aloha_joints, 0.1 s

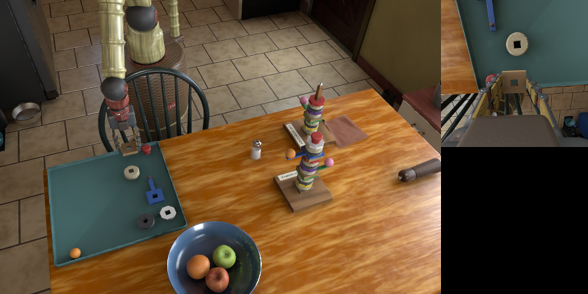R joints 41 7 43 97 0 32 -21, 396 -320 68, 0 0 -100, -35 -94 0, 55. Torso joints 162. Base. Camera 1381 -679 1130, -53 43 -73, 63 78 1
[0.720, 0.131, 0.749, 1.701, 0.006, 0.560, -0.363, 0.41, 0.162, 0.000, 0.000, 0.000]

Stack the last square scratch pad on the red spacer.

[0.677, 0.065, 0.704, 1.728, 0.005, 0.650, -0.319, 0.35, 0.162, 0.000, 0.000, 0.000]
